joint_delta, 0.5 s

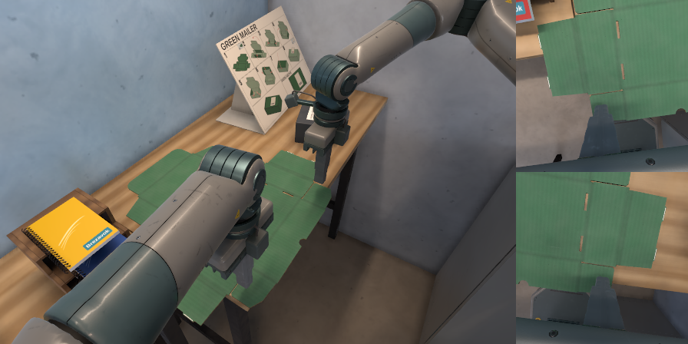R joints 115 42 -116 115 -77 74 -113, 545 -221 52, 0 0 -100, 0 -100 0, 0. L joints 102 30 -99 111 -82 84 -100, 545 99 52, 0 0 -100, 0 -100 0, 0. Torso joints 614. Base. Camera 353 309 574, 43 -60 -67, -83 -56 -3

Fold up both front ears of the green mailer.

R460497489504457473516500 L465501483505458478507501 B500500500
